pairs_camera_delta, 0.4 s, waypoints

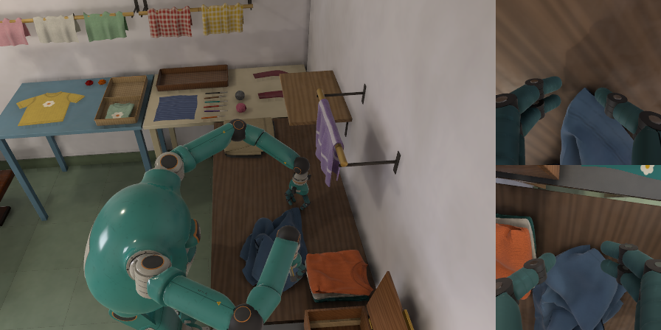R 135 394 1409, 5 74 67, -97 19 -14, 50, tips 0 -34 146, 12 33 147, -12 33 147. L 220 174 1833, 2 73 68, 74 45 -50, 37, tips 0 27 145, 12 -26 146, -12 -28 147. Base. Camera 2170, -5 -74 -67

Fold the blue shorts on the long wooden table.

R: position x=+0 y=+0 z=+0 grip=+1 thumb thumb_x=+0 thumb_y=+0 thumb_z=+0 index index_x=+0 index_y=+0 index_z=+0 middle middle_x=+0 middle_y=+1 middle_z=+0 | L: position x=-2 y=-9 z=-11 rotation rx=-0.5 ry=-7.0 rz=-7.4 grip=+14 thumb thumb_x=+0 thumb_y=+7 thumb_z=+0 index index_x=+0 index_y=-6 index_z=+1 middle middle_x=+0 middle_y=-6 middle_z=+0 | base forward=+0 left=+0 turn_left=+0.0
